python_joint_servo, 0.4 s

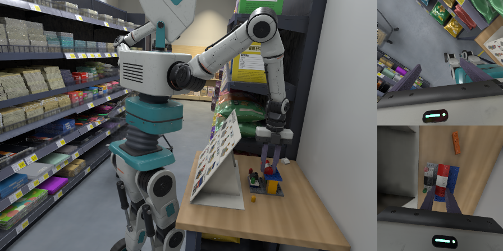R joints -14 131 -39 121 -62 28 141, 260 -493 87, 0 0 -100, 67 -74 0, 31. L joints 139 66 -91 121 133 -115 65, 270 280 409, 0 0 -100, 0 -100 0, 128. Torso joints 396. Base. Camera -581 -958 520, 63 72 -29, 76 -65 5
right.servo_j([-0.242, 2.292, -0.688, 2.105, -1.080, 0.489, 2.452])
right.gripper.move(0.031)
left.servo_j([2.423, 1.149, -1.584, 2.118, 2.321, -2.003, 1.141])
left.gripper.move(0.128)
torso.move(0.396)
base.move(0.000, 0.000, 0.000)

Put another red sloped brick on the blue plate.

right.servo_j([-0.272, 2.274, -0.678, 2.092, -1.092, 0.475, 2.460])
right.gripper.move(0.000)
left.servo_j([2.422, 1.140, -1.585, 2.112, 2.321, -2.002, 1.144])
